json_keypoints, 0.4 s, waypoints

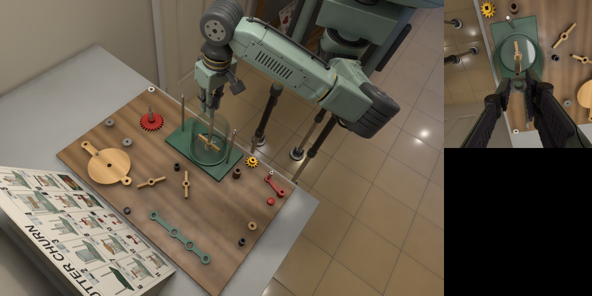R 584 -277 227, 0 0 -100, 89 -45 0, 20. Base. Camera 1068 -128 807, -54 -11 -84, -36 93 11
{"arm": {"points": [584.6, -277.1, 347.3, 566.5, -268.2, 227.3, 602.3, -286.2, 227.3]}, "base": [0.0, 0.0, 0.000]}

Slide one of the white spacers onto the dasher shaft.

{"arm": {"points": [586.6, -270.7, 340.9, 572.8, -263.9, 220.9, 600.1, -277.6, 220.8]}}
